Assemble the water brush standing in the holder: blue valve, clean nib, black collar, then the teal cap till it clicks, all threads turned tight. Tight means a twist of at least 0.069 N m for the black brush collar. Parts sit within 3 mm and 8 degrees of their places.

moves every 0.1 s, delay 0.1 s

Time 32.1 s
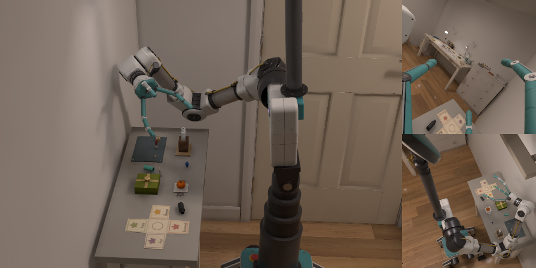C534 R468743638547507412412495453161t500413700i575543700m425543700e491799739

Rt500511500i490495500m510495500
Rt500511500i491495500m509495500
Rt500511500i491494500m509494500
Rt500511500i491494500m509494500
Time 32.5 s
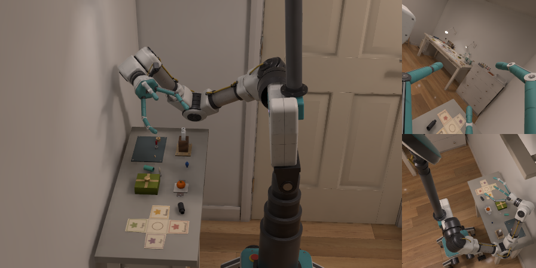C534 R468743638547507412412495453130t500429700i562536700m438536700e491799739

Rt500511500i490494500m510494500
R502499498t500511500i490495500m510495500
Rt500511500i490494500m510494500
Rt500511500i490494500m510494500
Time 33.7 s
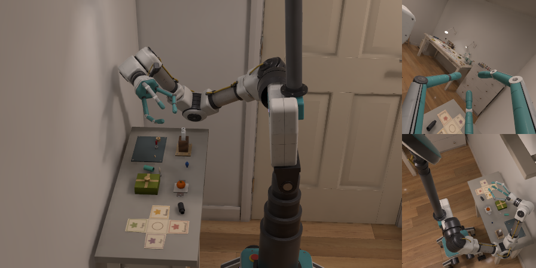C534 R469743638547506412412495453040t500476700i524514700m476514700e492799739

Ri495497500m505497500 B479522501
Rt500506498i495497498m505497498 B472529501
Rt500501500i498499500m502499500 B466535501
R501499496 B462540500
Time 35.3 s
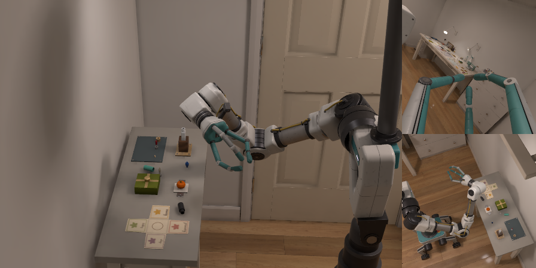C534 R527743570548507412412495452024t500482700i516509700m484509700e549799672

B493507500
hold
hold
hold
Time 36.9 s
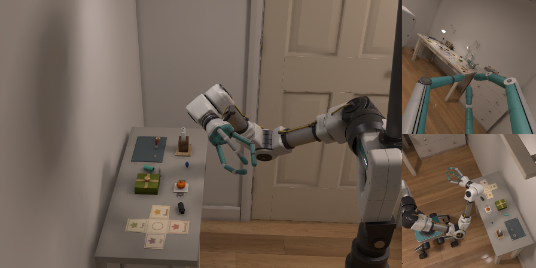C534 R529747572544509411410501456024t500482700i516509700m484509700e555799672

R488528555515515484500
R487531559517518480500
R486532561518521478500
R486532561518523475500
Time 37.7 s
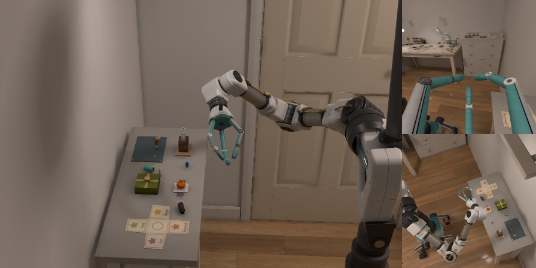C534 R517769611509529405417555509024t500482700i516509700m484509700e583792708

R487532560511534471500
R487532559508535472500
R487532559506536472500
R487533558503537474500
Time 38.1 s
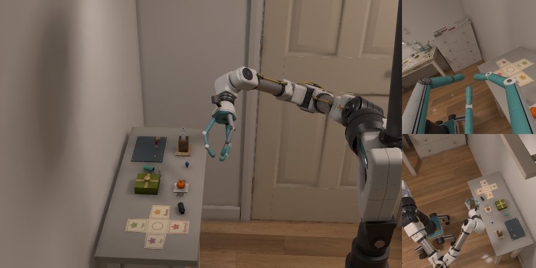C534 R511781632485541410450575543024t500482700i516509700m484509700e603780722

R487532558501536475500
R486532557499535478500e539414517
R485533557497535479500e525403509
R484533558496534482500
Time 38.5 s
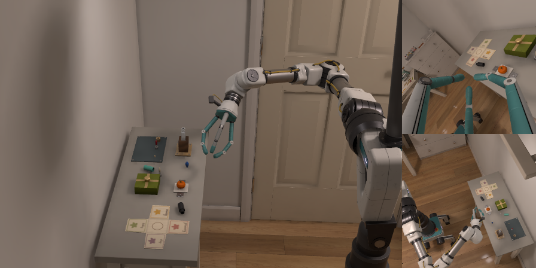C534 R506791650465548420488583555024t500482700i516509700m484509700e620759730

R485533559496532484500
R484533558496529487500
R485532554495525489500
R485529545496519492500
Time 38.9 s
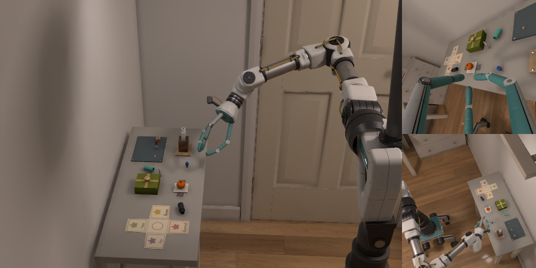C534 R498804672446553435527584546024t500482700i516509700m484509700e623735731

R486525534497514495500
R487520518498508497500
R488515506
R492508500
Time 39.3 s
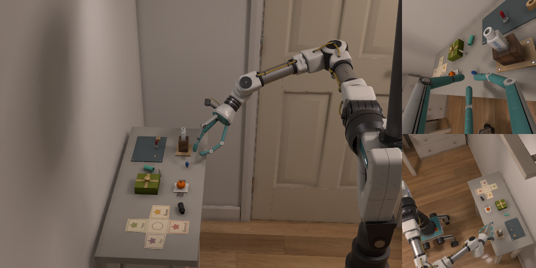C534 R493813684440554441539584538024t500482700i516509700m484509700e623739731

R496504498501501500500
hold
R501499498
hold
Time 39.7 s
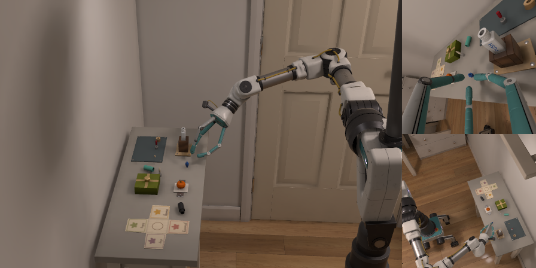C534 R491815684440555442540584538024t500482700i516509700m484509700e623747731

hold
R497502495
R493505491
R489509487
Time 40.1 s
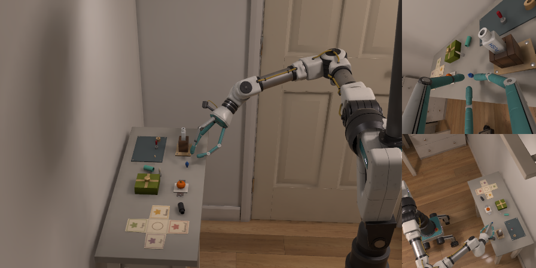C534 R491815683440555442540584538024t500482700i516509700m484509700e623747731

R486510485
R486511484
R487509485
R490508488
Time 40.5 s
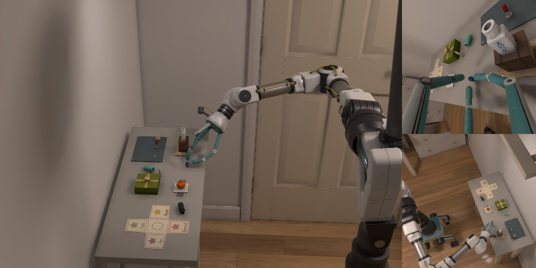C534 R486819679440555442540584538024t500482700i516509700m484509700e621764730

R493505491
R496503494
hold
hold
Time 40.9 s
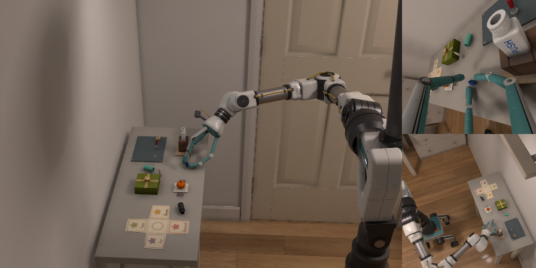C534 R483821676440555442540584538024t500482700i516509700m484509700e619770728

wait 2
Ri497498500m503498500
hold
Ri497498500
Ri497498500m503498500
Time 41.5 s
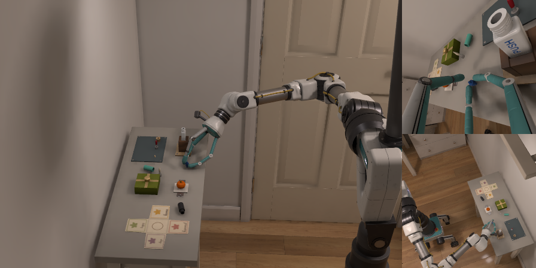C534 R483822676440555442540584538021t500482700i514508700m486508700e618771728

Ri497498500m503498500
Ri497498500m503498500
Ri496498499m504498499
Ri495498499m505498499
Ri494499498m506499498
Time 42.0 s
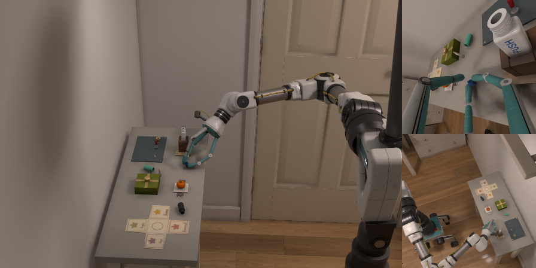C534 R483822676440555442540584538017t500482700i512506700m488506700e618771728

Ri493500498m507500498
hold
hold
R501489499
R501479500
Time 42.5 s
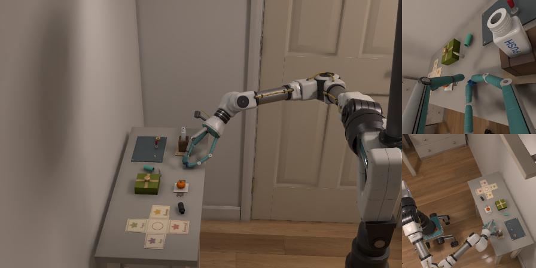C534 R483822676440555442540584538016t500482700i511506700m489506700e618771728

R501465502500501500500
R501456504500502500500
R500446505500504500500
R500439507500505500500
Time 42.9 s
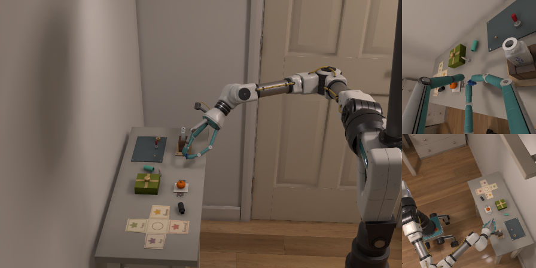C534 R483811677439555443540584537016t500482700i511506700m489506700e619765729

R500435512500505500500
R500437517500505500500
R498448529500506500500
R496462541500506500500
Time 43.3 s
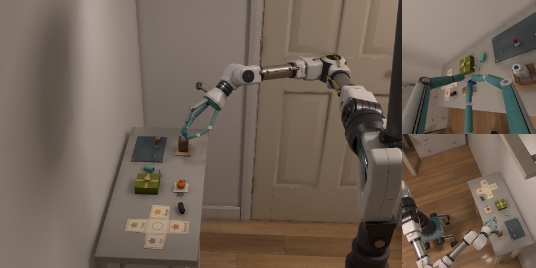C534 R483791682436555447543584535016t500482700i511506700m489506700e621753731

R495483549500506500500
R495502550500505500500
R496517539
R498524526500502500500
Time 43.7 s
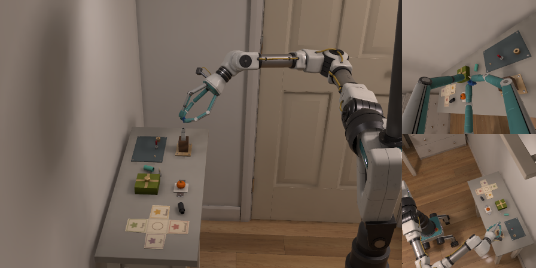C534 R481786698432555451545584532016t500482700i511506700m489506700e622747731

R499524513
R500519506
R501511501
hold
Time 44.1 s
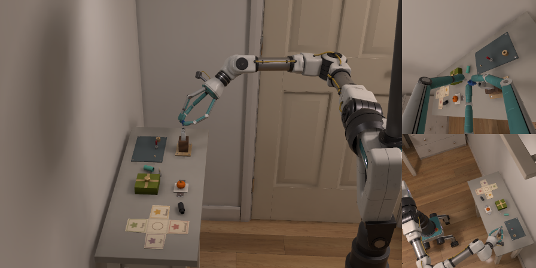C534 R480793704432555451545584531016t500482700i511506700m489506700e622751731

hold
hold
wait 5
R501497498
hold
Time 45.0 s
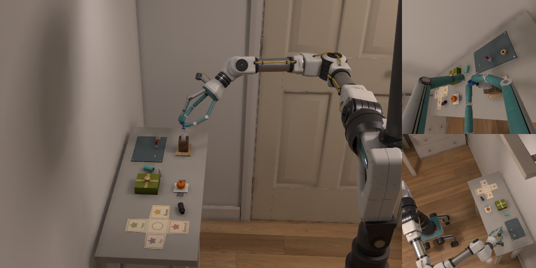C534 R480795704432555452545584531016t500482700i511506700m489506700e622751731

hold
hold
R501500499
R501502499
R501503499
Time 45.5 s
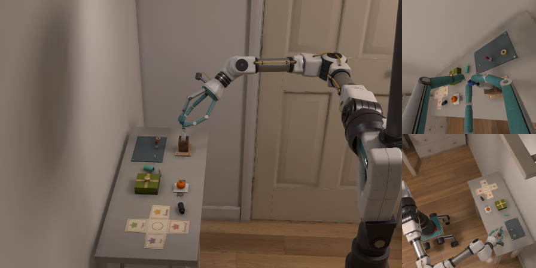C534 R480794704432555452545584531016t500482700i511506700m489506700e622751731

R501503499
R501503499
R501503499
hold
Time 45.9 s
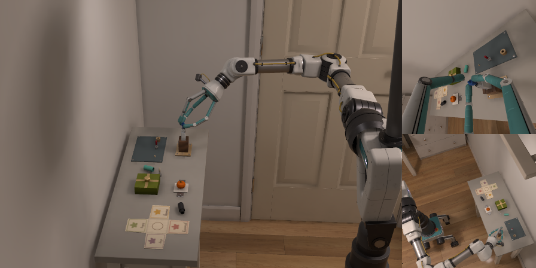C534 R480796704432555452545584531016t500482700i511506700m489506700e621752731

hold
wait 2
R502500499
R502501499
R502502499
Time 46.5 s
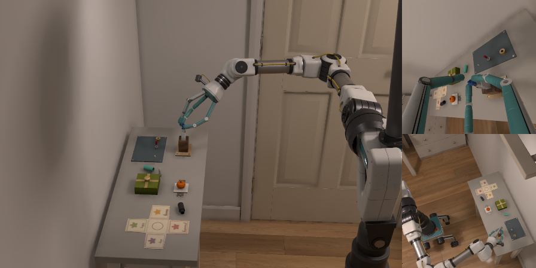C534 R480797704432555452545584531016t500482700i511506700m489506700e621752731

R501503499
R501503499
R501503499
hold
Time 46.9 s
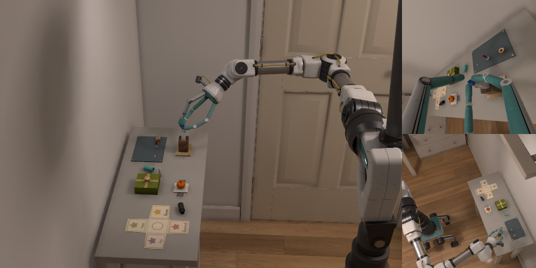C534 R480798704432555452545584531016t500482700i511506700m489506700e621752731

hold
hold
Rt500498500i503502500m497502500
Rt500496500i502501499m498501499
Ri502501499m498501499
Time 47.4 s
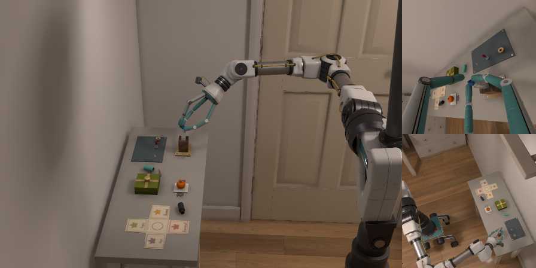C534 R480799704432555452545584531017t500481700i512506700m488506700e621753731

Rt500496500i503502500m497502500
Rt500496500
Rt500496500
Rt500495500
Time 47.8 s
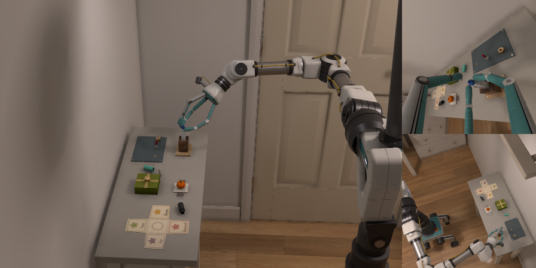C534 R480799704432555452545584531026t500476700i515508699m485508699e621753731

Rt500495500
Rt500495500
Rt500495500
Rt500495500
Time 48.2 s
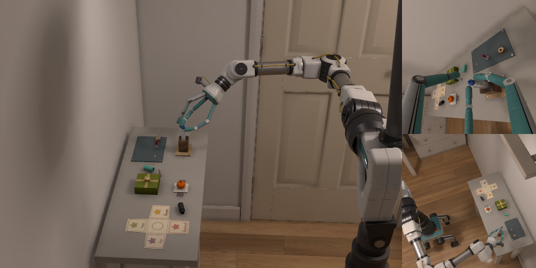C534 R480799704432555452545584531031t500470700i515509700m484509700e621753731

Rt500495500
Rt500495500
Rt500495500
Rt500495500
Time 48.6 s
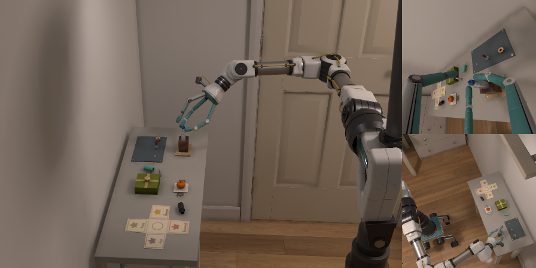C534 R480799704432555452545584531035t500464700i515509700m484509700e621753731

R507494502t500495500
R513488505500500499500t500495500
R509480495501498498500t500496500
R499475480502496498500t500496500e491531498
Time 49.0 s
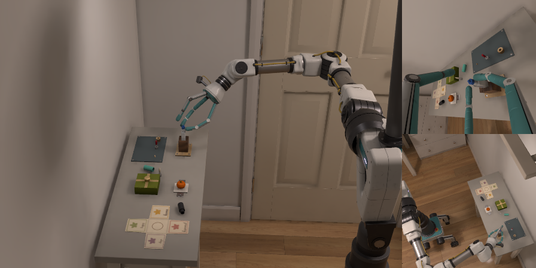C534 R481798705432555451545584531040t500457700i515509700m484509700e622747731

R486479464503494497500e472575492
R477484455505493496500e450586483
R471493448506491495500e436572477
R468502444507489494500e430553472
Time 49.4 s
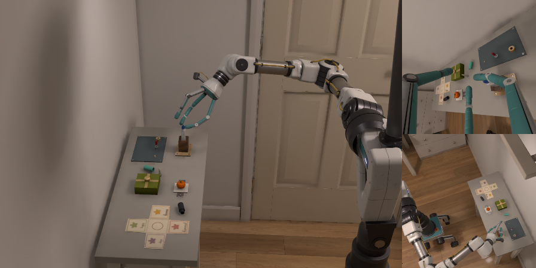C534 R480792698436558450546582535042t500453700i515509700m484509700e616762729

R469516445507488494500e433541469
R473532452507488494500
R479542462506490495500
R484544472504492496500
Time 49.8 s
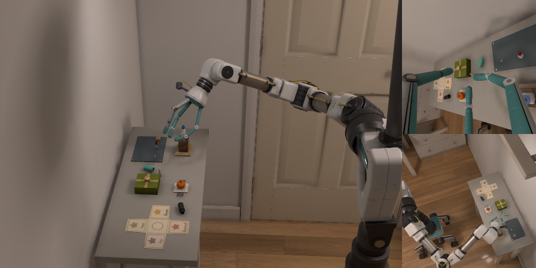C534 R469797679448567446546575548042t500453700i515509700m484509700e594779720

R488538479503495498500
R490529484
R493519488501499500500
hold
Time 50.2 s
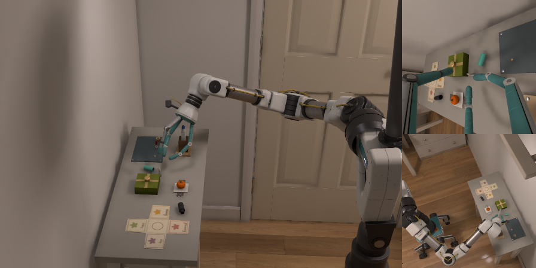C534 R465811671455571445545571554042t500453700i515509700m484509700e586784714

hold
hold
hold
R498503495
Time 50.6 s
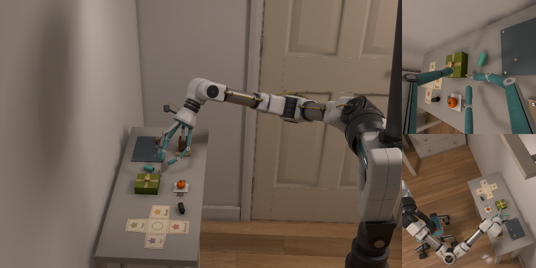C534 R464813669455571445545571555042t500453700i515509700m484509700e585786713

R495507492
R492511488
R491513486
R492513487
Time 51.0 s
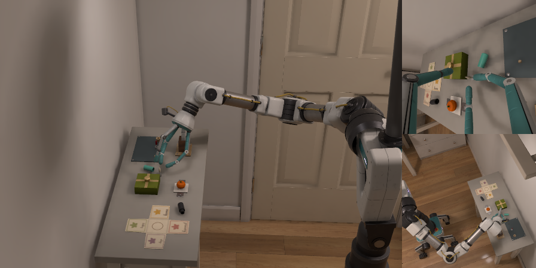C534 R462816667455571445545571554042t500453700i515509700m484509700e584787711

R493512489
R494509491
R496507493
R498504495
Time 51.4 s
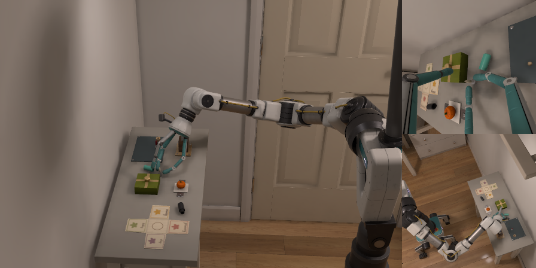C534 R459820664455571445545571554042t500453700i515509700m484509700e582789709

hold
hold
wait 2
Ri498499501m502499501
hold
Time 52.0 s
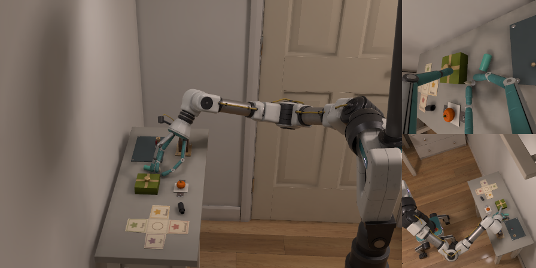C534 R458822663455571445545571554042t500453700i515509700m484509700e581790708

hold
Ri497498500m503498500
Ri497498500m503498500
Ri496498500m503498500
Ri496498500m504498500
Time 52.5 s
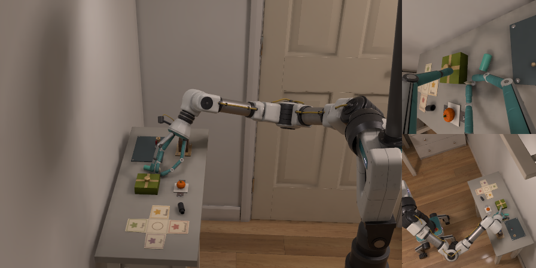C534 R458822663455571445545571554037t500453700i512507700m488507700e581790708

Ri496498499m504498499
Ri496498499m504498499
Ri495497499m505498499
Ri495498499m505498499
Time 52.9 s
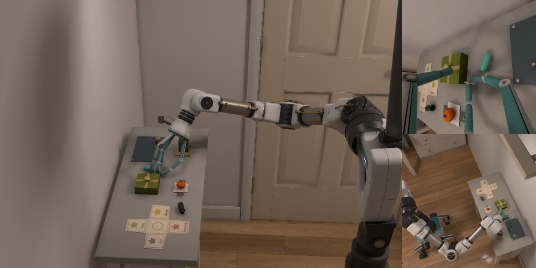C534 R458822663455571445545571554032t500453700i509505700m491505700e581790708

Ri494498498m506498499
Ri493500498m507499498
hold
R501493499m507500498
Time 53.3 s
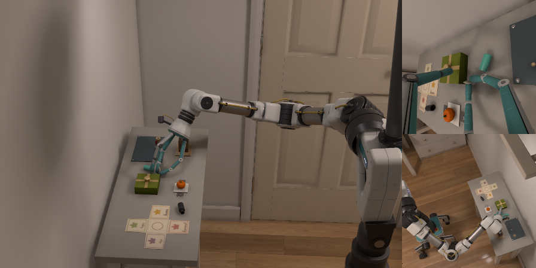C534 R458821663455571445545571554030t500453700i508503700m492504701e581790708

R502485500
R504473503500501500500
R507463508500503500500
R511455516500505500500
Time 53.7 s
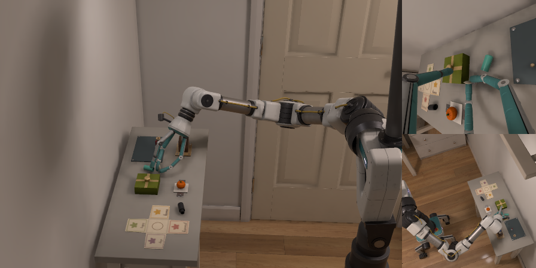C534 R459819663455571445545571554030t500453700i508504700m492504701e581789709

R516451526501507499500
R521453535500509499500
R526459542500510499500
R529467548500511499500
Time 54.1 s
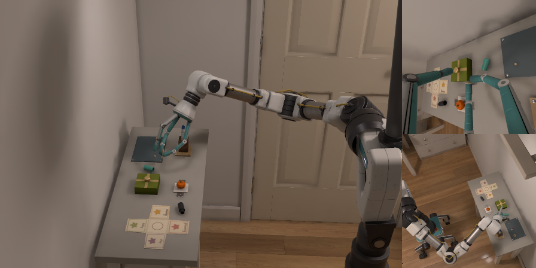C534 R463803671451571449549570551030t500453700i508504700m492504701e585783714

R531473552500511499500
R530475552500511499500
R529476550500509500500
R526478544500507500500
